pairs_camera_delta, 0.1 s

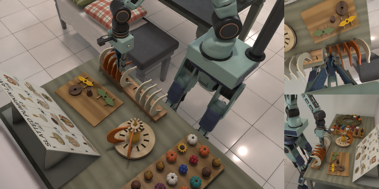R -93 -123 1108, -6 62 79, -66 -62 43, 4. Base. Camera 939, 6 -61 -79

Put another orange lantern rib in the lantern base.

position x=+3 y=-24 z=-33 rotation rx=+0.0 ry=+0.3 rz=+0.4 grip=-4 | base forward=+0 left=+0 turn_left=+0.0
